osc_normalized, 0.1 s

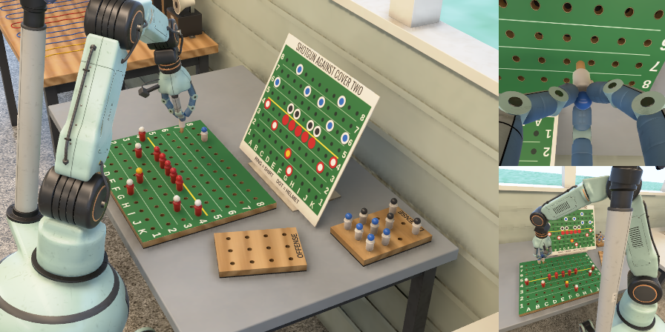R 352 350 137, 19 3 -98, 43 90 11, 10, tips 0 -12 146, 12 7 146, -11 7 146. Base. Camera -284 -1264 1092, 39 74 -55, 89 -46 1

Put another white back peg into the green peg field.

[-0.012, 0.148, -0.008, 0.009, 0.008, 0.005, 0.81, 0.000, 0.000, 0.000, 0.000, 0.000, 0.000, 0.006, -0.003, -0.003, 0.000, 0.000, 0.000]
